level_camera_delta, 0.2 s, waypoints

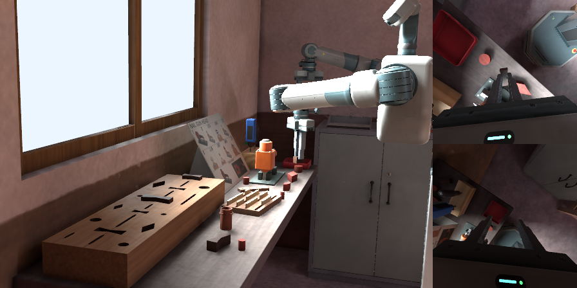R 441 239 2559, 0 100 0, 99 0 13, 73. L 372 438 2303, 0 100 0, 53 0 -85, 16. Base. Camera 528, 0 17 99, 100 -2 0

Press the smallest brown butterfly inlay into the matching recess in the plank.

R500500500500500500500 L480443474499506501485
